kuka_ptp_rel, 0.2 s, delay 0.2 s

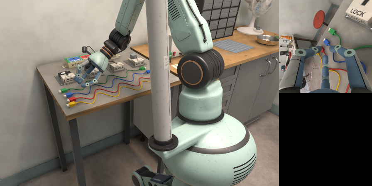R joints -13 19 125 79 50 32, 343 287 862, -4 80 -60, 2 -60 -80, 25, tips 0 -20 147, 18 10 146, -18 10 146. Torso joints 161. Base. Camera -489 557 1317, 70 -49 -52, -56 -83 3

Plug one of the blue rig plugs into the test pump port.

PTP_REL {A1 -1.55, A2 1.28, A3 -0.58, A4 1.69, A5 -1.01, A6 -0.68}
GRIP(25.4)
